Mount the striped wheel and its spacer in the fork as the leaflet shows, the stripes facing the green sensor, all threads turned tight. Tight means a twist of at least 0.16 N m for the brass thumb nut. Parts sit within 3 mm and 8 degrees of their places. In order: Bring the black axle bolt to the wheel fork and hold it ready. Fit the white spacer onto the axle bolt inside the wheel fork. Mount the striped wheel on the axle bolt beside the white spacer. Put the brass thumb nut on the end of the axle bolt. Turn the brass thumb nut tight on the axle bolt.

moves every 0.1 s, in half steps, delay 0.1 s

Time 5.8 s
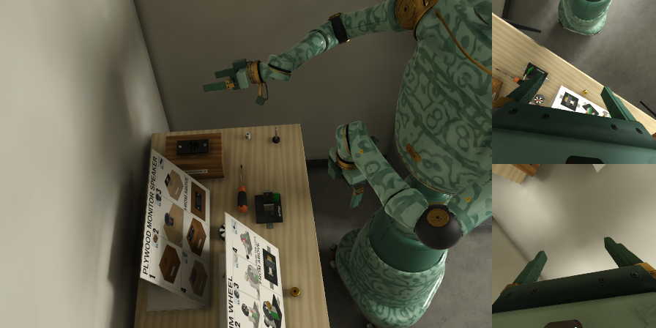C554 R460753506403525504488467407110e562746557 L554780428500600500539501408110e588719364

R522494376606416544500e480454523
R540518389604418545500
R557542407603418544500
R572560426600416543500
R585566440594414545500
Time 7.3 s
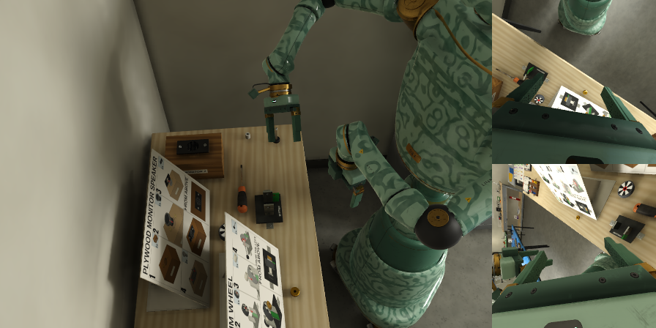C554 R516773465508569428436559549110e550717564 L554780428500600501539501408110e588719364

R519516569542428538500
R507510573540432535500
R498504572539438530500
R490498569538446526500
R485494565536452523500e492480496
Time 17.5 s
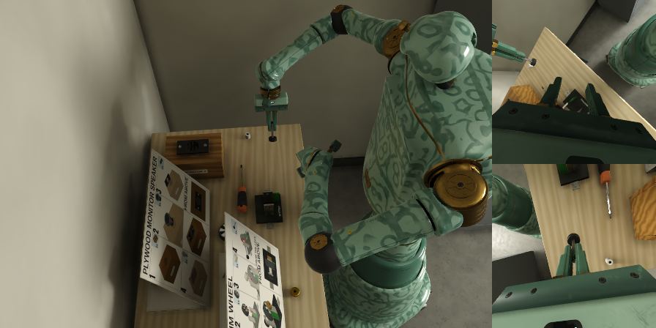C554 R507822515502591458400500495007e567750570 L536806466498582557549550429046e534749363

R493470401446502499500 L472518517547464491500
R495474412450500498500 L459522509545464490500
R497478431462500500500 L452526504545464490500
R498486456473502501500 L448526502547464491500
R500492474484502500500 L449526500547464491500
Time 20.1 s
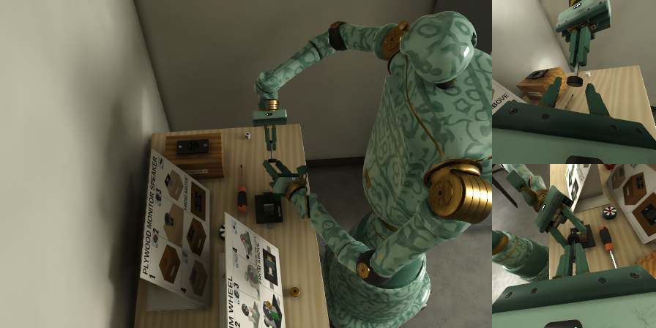C554 R506814487504558418400500495007e566760564 L505818480451511586575556536046e570792374

hold
L500498500500500500460
L500498500500500500460
L500498500500500500468
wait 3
R500500500500500500531
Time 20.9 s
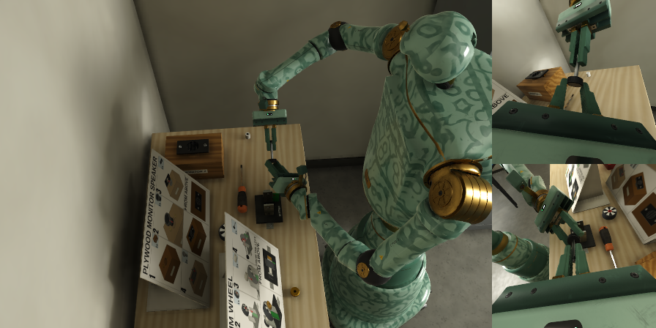C554 R506814487504558418400500496007e566760564 L505818480451511586575556536026e570792374

hold
hold
L502500499
R501496504 L502502496
R501490512 L501504492
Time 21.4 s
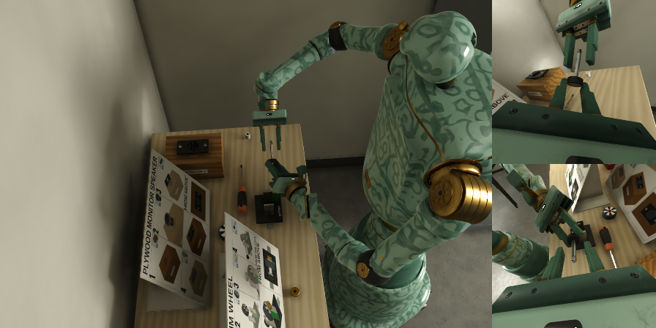C554 R506814488504558418400500496038e566760564 L505818480451511586575556536026e570792374

R500484526503500500500 L509506488
R497480541506500501500 L519508485
R494482551516500500500e500466520 L540508483
R491490553528500501500e494462518 L567506488
R487504548538498500500e486468508 L585504494
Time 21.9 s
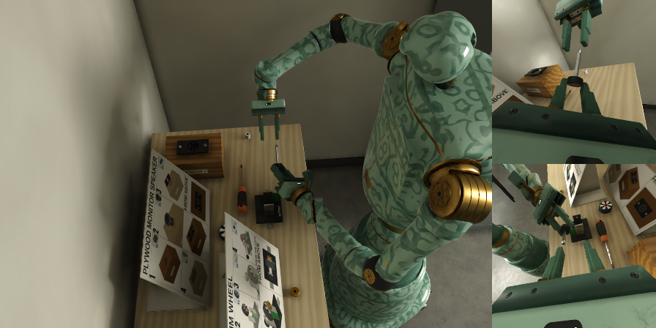C554 R504810499503567426400500496038e566753568 L513820477451512586575556535026e578795370

R485518542547498501500 L587500498
R481526540554500501500 L574500500
R480528539556500500500 L550498502
R478528540557500501500 L528498501
R478528540557500501500
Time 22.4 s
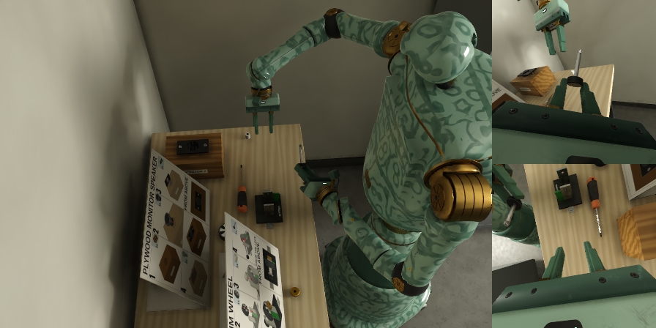C554 R499816509502592460400500495038e561750567 L529820477450511586575556536026e593799369

R478528537557500501500 L503500500
R478528537557500501500
R480526539557500501500
R481526538557500501500
R481526538557498501500
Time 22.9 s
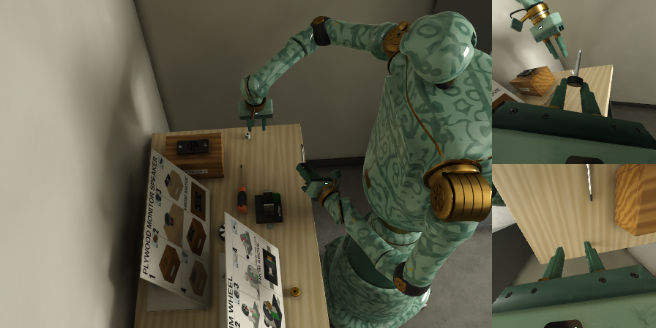C554 R493824520500599516400500496038e548751556 L530820477450511586575556536026e595799369

R480526539557498501500
R478526537557500501500
R480526536557500501500
R483524534554498501500
R485520530547498501500
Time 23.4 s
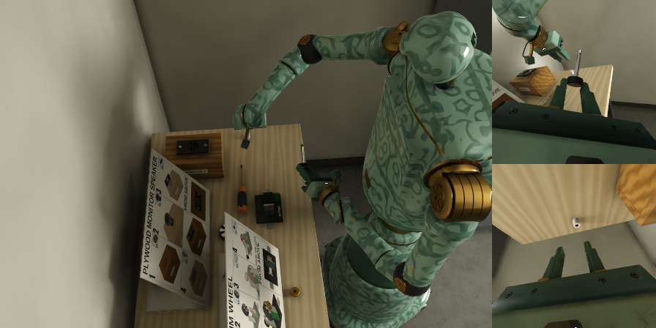C554 R487830530498581558400500495038e540755543 L530820477450511586575556536026e595799369

R489516524537498502500
R494512515526500500500
R498508507514500502500
hold
hold
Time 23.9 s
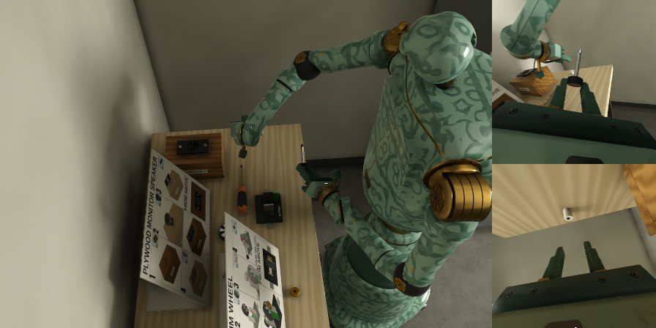C554 R484833534496564577400499495038e536761531 L530820477450511586575556536026e595799369

R502500499
hold
R500504500
R501512502
R502526503
R502540506
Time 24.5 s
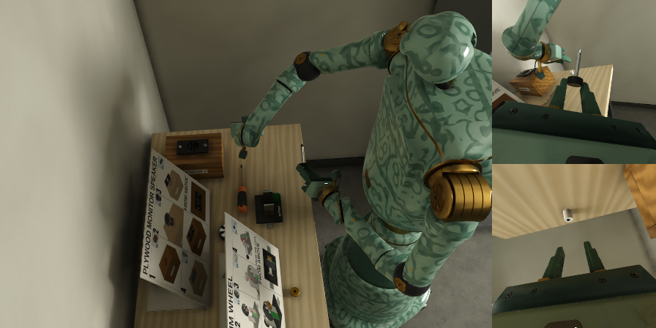C554 R484834534496564577400500495038e536762530 L530820477450511586575556536026e595799369

R501548507
R501554507
R499550506
R501540502
R500526500
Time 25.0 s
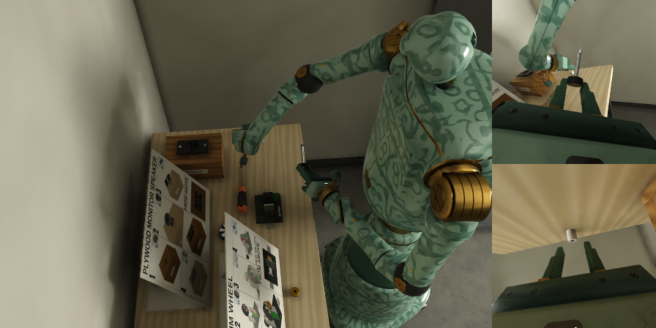C554 R485847536496564577400500495038e538768521 L530820477450511586575556536026e595799369

R500516500
R499508498
hold
hold
R502500499499500498462
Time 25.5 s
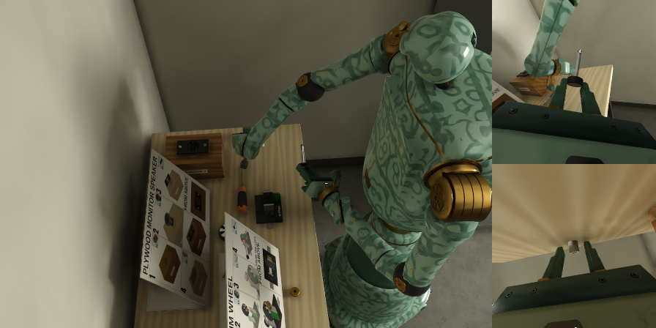C554 R485852536496564577400500495038e538770516 L530820477450511586575556536026e595799369

hold
R500498500500500500500
R500498500
hold
R500492500 L497502490498502501500
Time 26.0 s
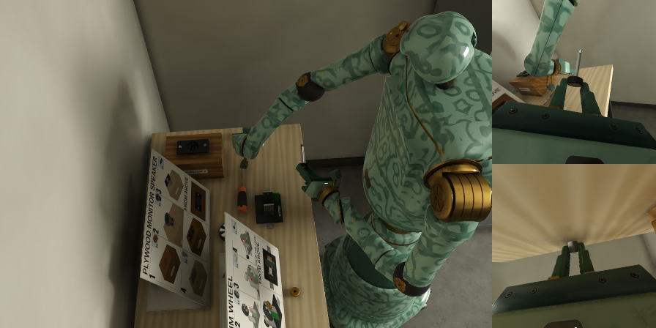C554 R485852536496564576400500495017e538770517 L530820477450511586575556536026e595799369

R502484499 L493506478494504502500
R502474493494500499500 L485512458488504504500
R505464481489500499500e494472551 L476516440485506507500
R509456463479500499500e496464559 L469520422479508509500
R511454446469502499500e500462561 L465524410476510511500
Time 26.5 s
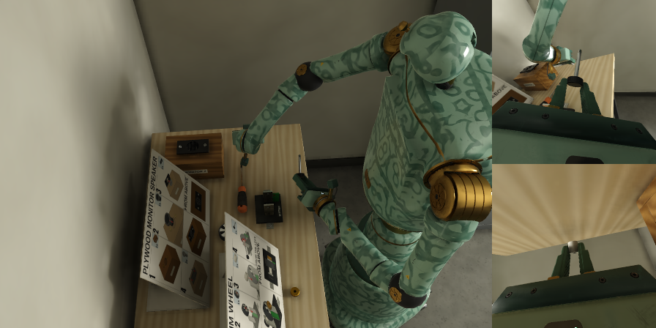C554 R485845533496569572400500494017e538766524 L526823466453518587574562527026e589796361

R514452428458502498500 L463526404476510511500
R519456414450500498500 L463526404476510511500
R518456407446500499500 L461526408475508510500
R518458407445500498500 L458526411475504507500
R517462405443500496500 L450528417474496500500
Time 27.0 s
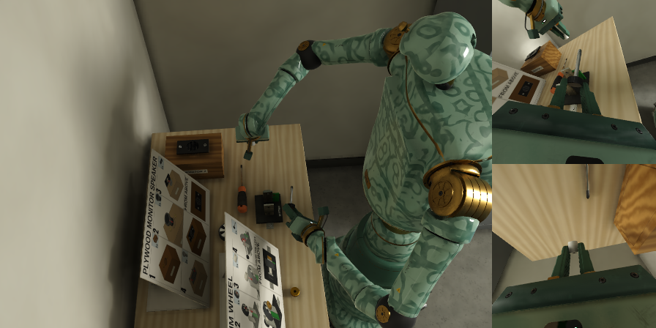C554 R490833512497593538400499494017e539758540 L517830441457534584569572505026e575782341

R517468402445500498500 L446530428477488493500
R519478401443502499500 L446532448480482488500
R521490400443502499500 L453532466484480487500e487500510
R519502398443500499500 L466524486489484489500e492508516
R518512394443500499500 L480518498492490493500e498512517
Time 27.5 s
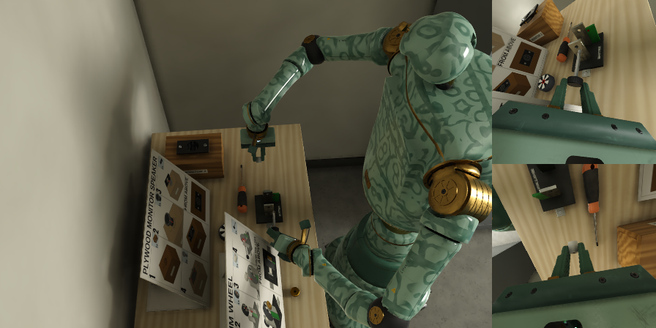C554 R496827486500599488400499495017e543758546 L504839426452552571575567502026e569775337

R518516394444500500500 L492510506e501510514
R518516397446500499500 L498504507500498500500e502508509
R517514408452500500500 Le501504504
R515512425457500501500
R511508443468502502500 L501498502
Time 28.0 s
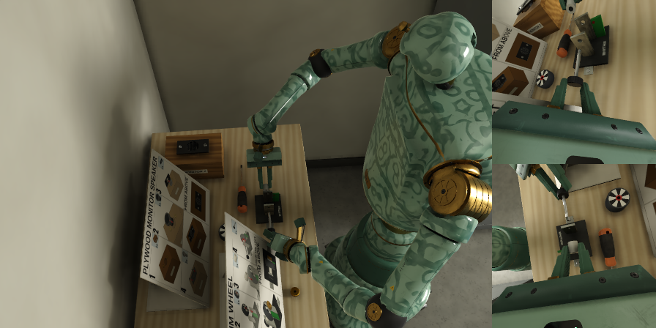C554 R501831460503583445400500494017e549769542 L502841427451554568576565503026e569777340

R508506465480502500500
R505504483
hold
R500500500
hold
R500500500 L502498499
R500508500 L502494499
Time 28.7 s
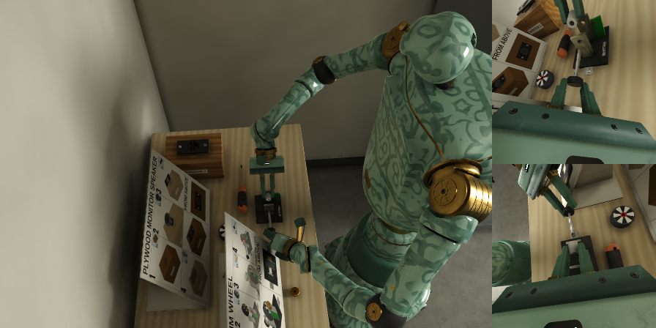C554 R502832454503576435400499495017e552774539 L502841427451554568576565503026e569777340

R502516499 L503490500503500500500
R503524498502500499500 L503490500
R500528497 L501494502503502500500
R500524497 L500498503
R500520497 L499500506
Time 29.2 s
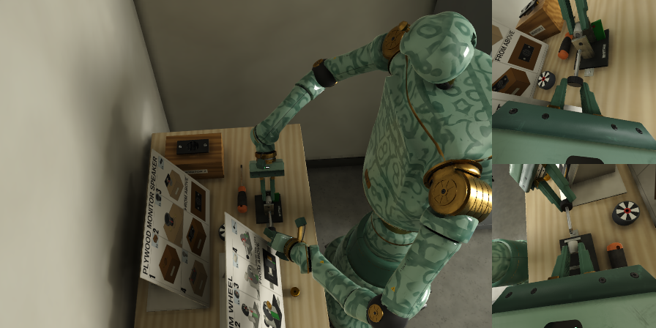C554 R503837453503576435400500495017e552776537 L502839427451553569576565504026e569776339

R502514496 L501498512
R502508496 L501498514
L500498516
R500500500 L500500516
L501500514
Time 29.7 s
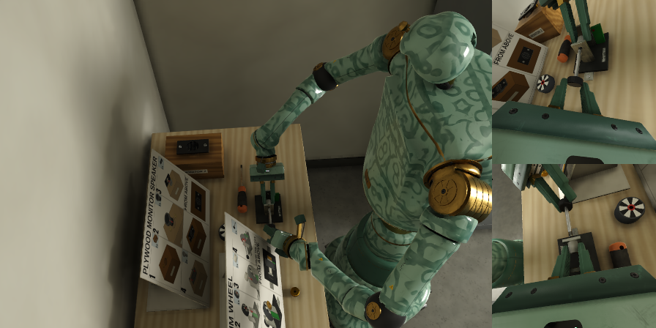C554 R503841453503576436400500495017e553777535 L502839430451553569576565504026e568777341

L503498510
L503496510
L502496509
L501500507
L498502504
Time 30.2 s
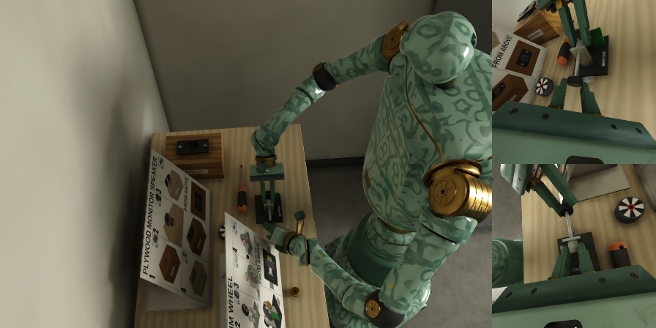C554 R503841453503576436400500495017e553777535 L502839433451553569576565504026e569779343

L498498501
L498494501
L504498502
L507502502
L505502503
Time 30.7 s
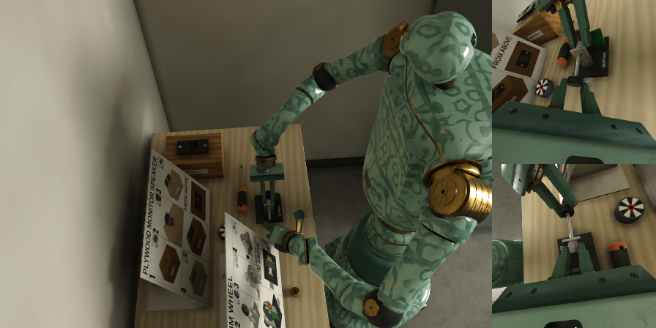C554 R502841453503576436400500495017e553777535 L502839434451553569576565503026e568779343

L501498504
hold
L501498502
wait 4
L501498502
hold
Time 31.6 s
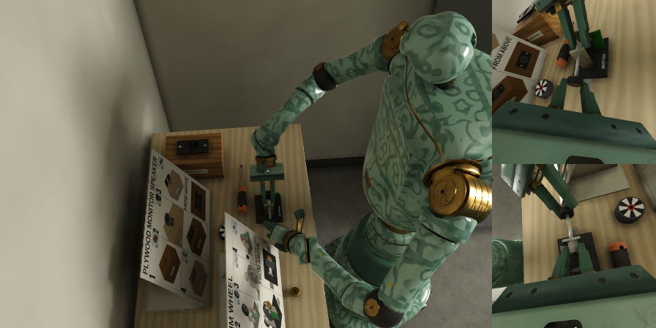C554 R503841453503576436400500495017e553777535 L502839434451553569576565504026e568780344

hold
hold
R500498500500498500500
hold
R500502500 L501498502
R500502500498500501500 L500498503
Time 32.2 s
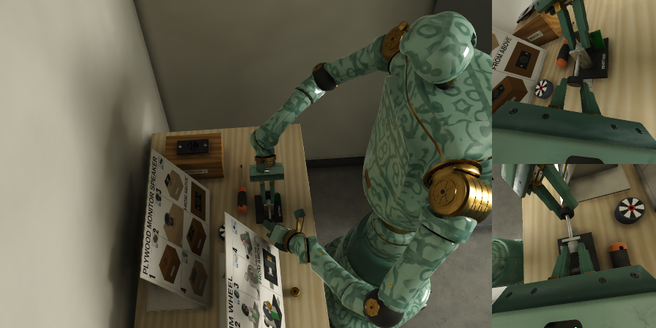C554 R502841453504576436400500494017e552777535 L502839434451553569576565504026e568780344

R503498500
R506494501 L501498502
R504500499
R502504499 L500498500500500500500
R498500501 L501498502
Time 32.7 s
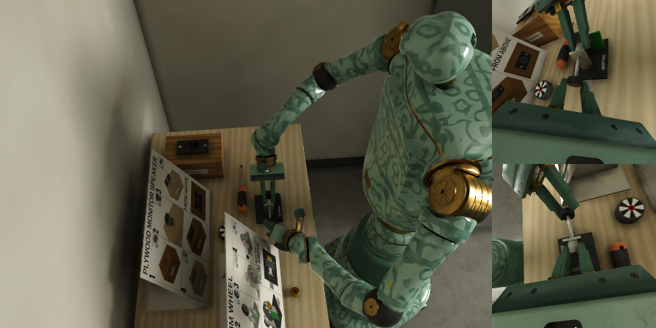C554 R503841453503576435400499494017e553778535 L502839435451553569576565503026e568780344

R496494501 L500498503
R497496500 L501498507
R502500499 L500500510
L501500514
L501498512
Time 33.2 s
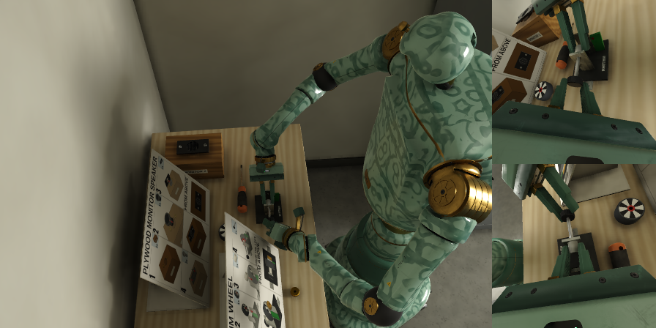C554 R502841453503576435400499494017e553778535 L502839436451553569576565503026e568780345

L501498507
hold
hold
hold
R502500499500500500540
R502500499500500500540
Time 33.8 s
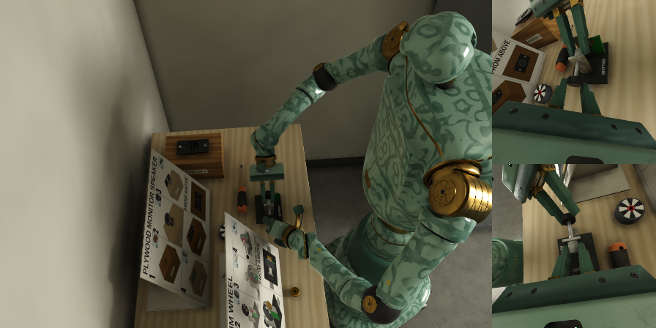C554 R502841453503576435400499494017e553778535 L502839438451553569576565503026e568781347

R501500502500500500540
R501498502500500500528
R500498500
hold
R500494500
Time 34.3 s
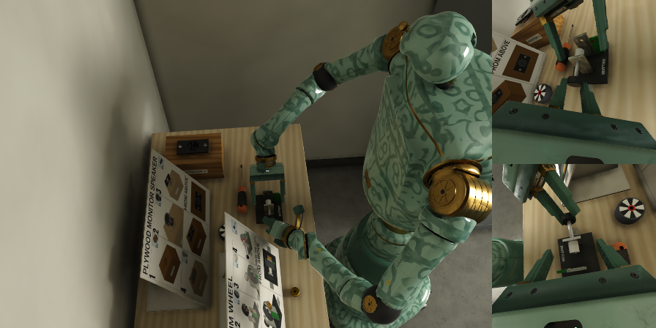C554 R503841453503576435400500494083e553778535 L502839438451553569576565503026e568781346

R501484502
R501468504501498502500
R498452504504494505500
R490446500506486511500
R485450497509476518500
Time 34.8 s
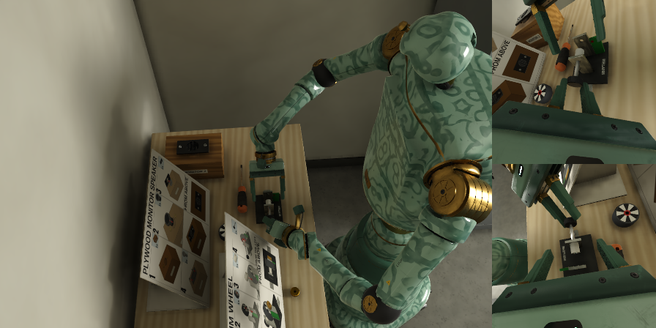C554 R502834453503577436400498492083e552775538 L502839438451553569576565503026e568781346

R480458490511468524500
R476470486515462529500
R474476483518458532500
R471478482519456534500
R472480484519456534500
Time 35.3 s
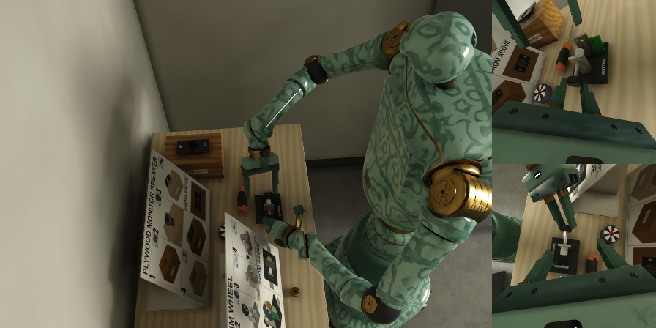C554 R497824451502584446410478462083e544769534 L502839438451553569576565503026e568781347

R472480484519458534500
R472480484517458535500
R472482484517458535500
R472490484519458534500
R474502483518458532500
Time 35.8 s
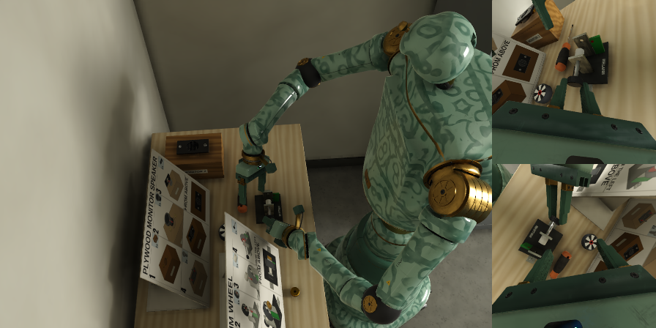C554 R489819446493591459444463426083e537765526 L502839438451553569576565503026e568781347

R474512483516458533500
R474518483517458535500
R473524485517458535500
R472526484516458533500
R475526484516460533500
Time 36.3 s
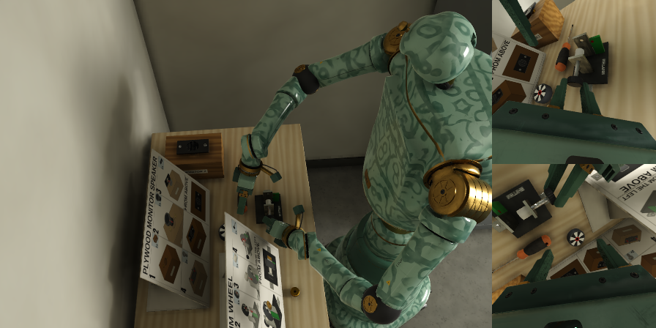C554 R481823441478592468490465407083e535765518 L502839438451553569576565503026e568781346

R475526484517458535500
R474526483517458535500
R472526484517458535500
R475524484515460532500
R479522486514466527500
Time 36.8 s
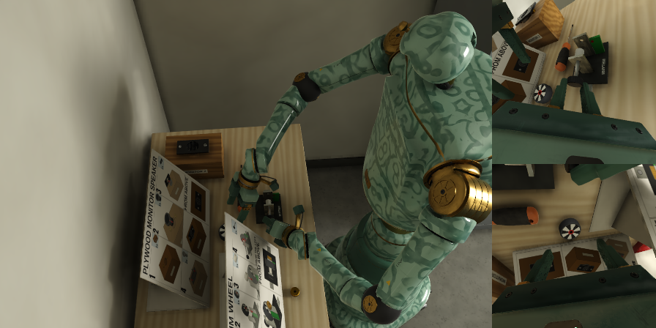C554 R474830436461587470536484408083e535766512 L502839438451553569576565503026e568781346

R484516490510474523500
R489510493507482515500
R495506497503490508500
R499502498501496504500
hold
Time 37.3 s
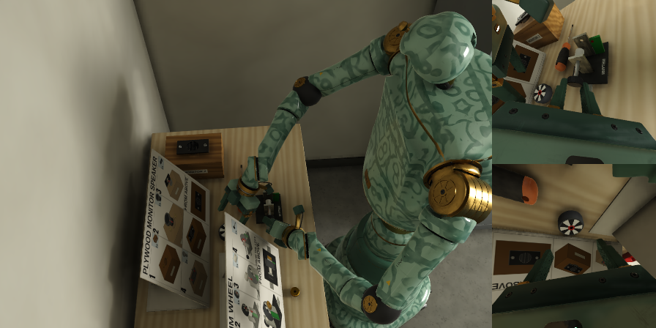C554 R470834434453582468557500418083e535767509 L502839438451553569576565503026e568781346

hold
hold
R499508498
R498518497
R496532495
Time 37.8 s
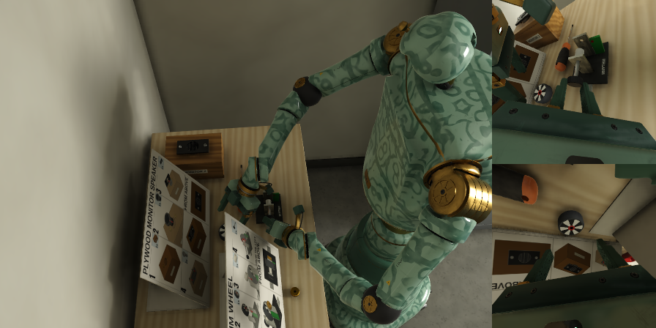C554 R470835433453582467557500418083e535768508 L502839438451553569576565503026e568781346

R495542497
R495550497
R495552497
R498544497
R500532500
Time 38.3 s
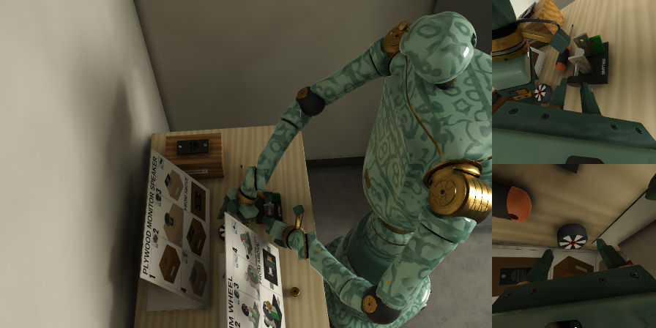C554 R468846432453582467557500418083e537770500 L502839438451553569576565503026e568781346

R501520502
R501510502
R500504500
hold
hold
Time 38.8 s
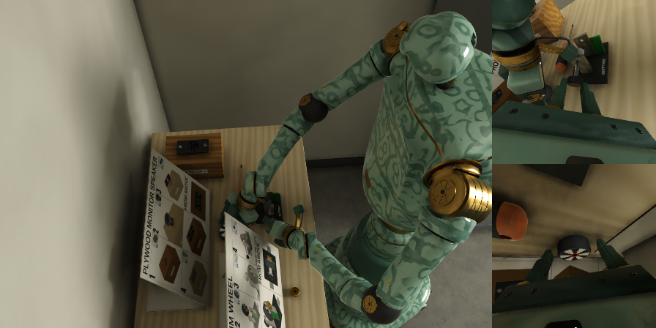C554 R468852432453582467557500418083e539772496 L502839438451553569576565503026e568781346

hold
R500500500500500500460
R500500500500500500460
R500498500500500500460
R501498502500500500490
R501494502500500500490
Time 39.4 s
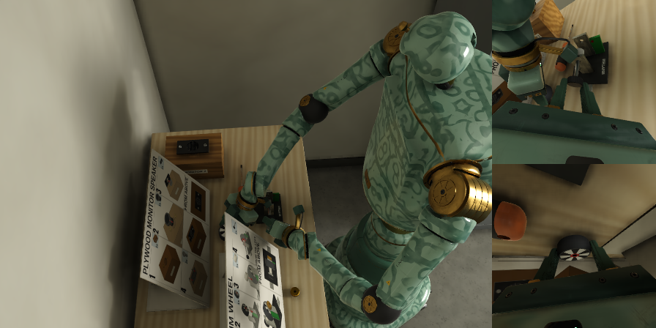C554 R468852432453582467557500418059e539772495 L502839438451553569576565503026e568781346

R500488500500500500490 L502500499502500499500
R501472502499502498500 L503500498503500500500
R502452506497506492500 L502502496506498501500
R504432515495512484500 L503502495506498501500
R503414523489520473500 L503502495506498501500
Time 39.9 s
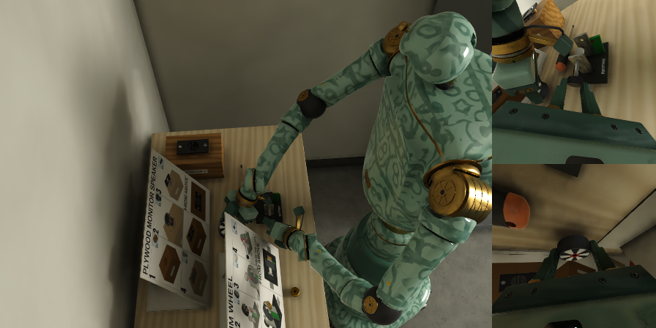C554 R468846433454583468556498417059e537770500 L502839437451552570576565505026e568781346

R503404530487528464500 L503502495506498501500
R504398535485532458500
R504394538483536455500 L502500499503500500500
R505394539483536455500e476442537
R505394539483536455500
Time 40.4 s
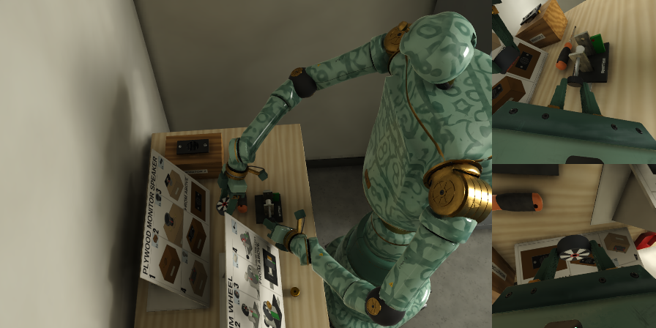C554 R469821441474591467528474407059e531760513 L502840436450548572576565509026e570782346

R505392539481536454500
R506396536483534452500
R507406535484534454500
R511430530484538454500
R517466522485538456500
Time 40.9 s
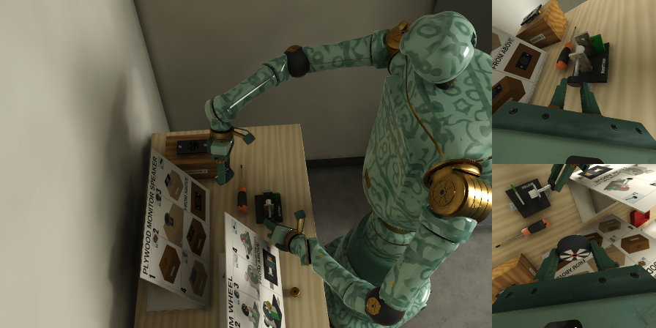C554 R470794452500591458482459411059e526746521 L502840436450548572576565509026e570782346

R524502514488538456500
R529532508490540455500
R532550502491540456500
R534556501491540456500
R534556501491538456500
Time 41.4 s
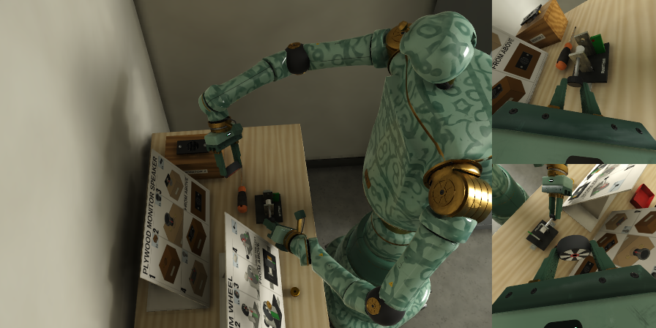C554 R476796455518582446436468430059e528748524 L502840436450548572576565509026e570782346

R532556502492538458500
R532558502492540458500
R532558502492540458500e521536514
R532556502492538458500e521534511
R532556502492538458500e525538509
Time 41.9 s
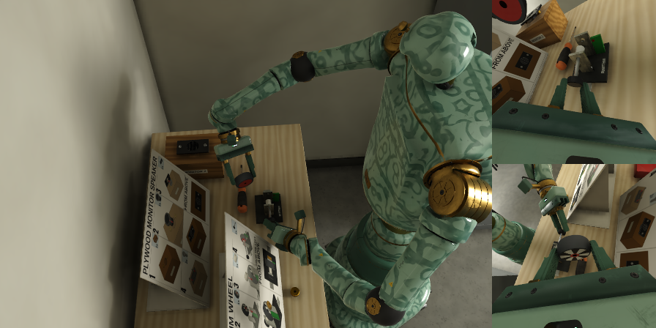C554 R485812456527569432408497461059e533758526 L502840436450548572576565509026e570782346

R530552502492538461500e527538509
R527546502493534465500
R521538501493526472500
R514526502495518481500e519528498
R508514501499510488500e514520499
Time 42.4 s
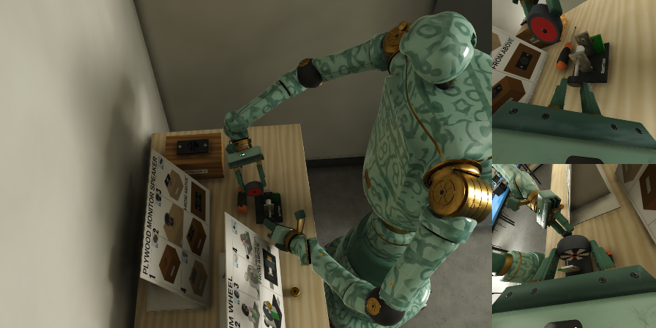C554 R492826457525555420405529491059e539767528 L502840436450548572576565509026e570782346

Re506508501
R502498499
hold
hold
R507506499
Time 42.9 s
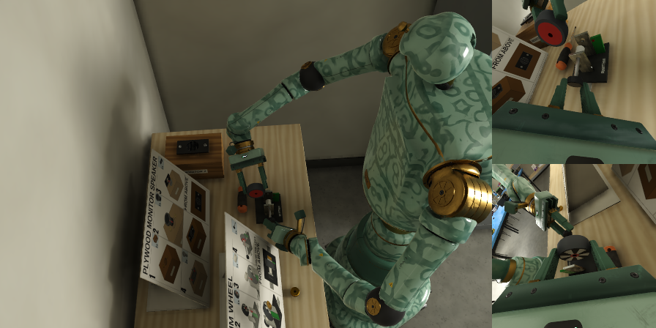C554 R493828457524554419406534495059e541770528 L502840436450548572576565509026e570782346

R512512499501500502500
R514514502503500500500
R512514503
R511510504
R507506505
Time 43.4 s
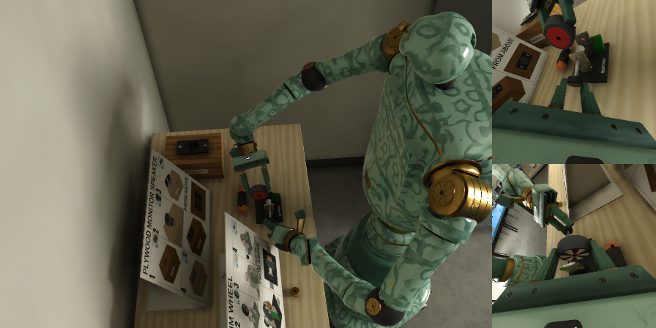C554 R495831457524555420406534495059e543771529 L502840436450548572576565509026e570782346

R505504506
R507506505
R509512505
R514516504 L501498502499502498500
R517520502 L500498500494502499500
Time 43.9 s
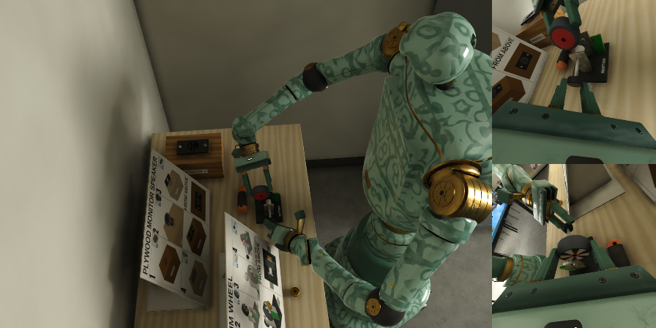C554 R497833457524554419406534495059e544772529 L502840436450548572576565509026e570782346

R517522502 L499496498493504501500
R518522501 L499496498493504501500
R518522501 L500496500494504499500
R516516500 L500496500
R513512500
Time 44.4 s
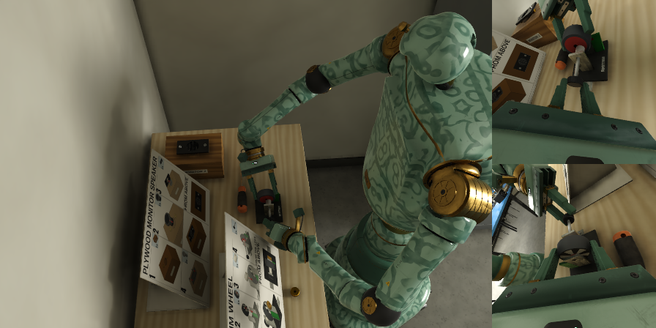C554 R501839458524554420406534495059e546775530 L502839436452553570576565503026e567780345

hold
hold
hold
R500500500 L500500503
R500500500497500500500 L501500507
L500500510501500502500
